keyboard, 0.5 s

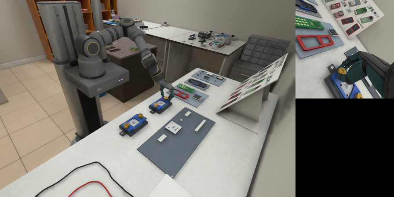R 119 474 672, 0 100 0, 89 0 -45, 16, tips 12 24 104, 20 51 105, 6 54 105. Base. Camera 1315, 2 59 81, 100 -4 0

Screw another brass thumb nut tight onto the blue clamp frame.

> d1 w1 e5 x15
